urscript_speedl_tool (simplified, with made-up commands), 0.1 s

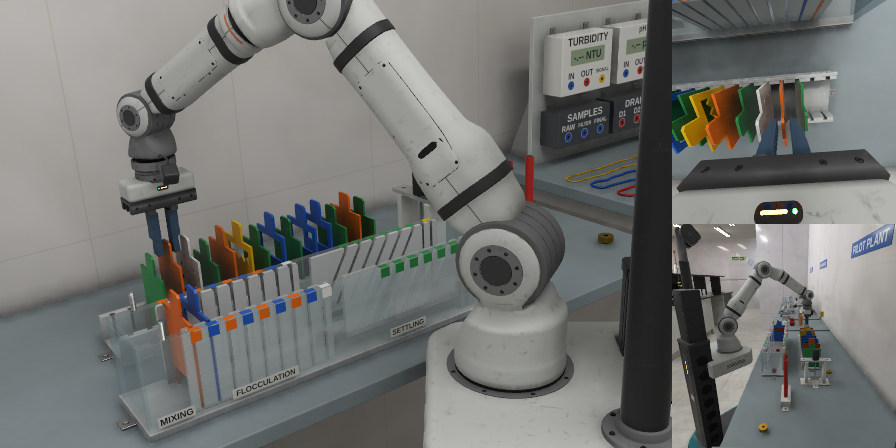R -311 462 1195, 0 100 0, -83 0 -55, 17. Base. Camera 1422, -2 35 94, 100 7 0

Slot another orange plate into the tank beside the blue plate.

speedl(in_tool([0.000, 0.000, 0.000, 0.00, 0.00, -0.02]), a=5)
rq_move(255)
set_base([0.000, 0.000, 0.00])
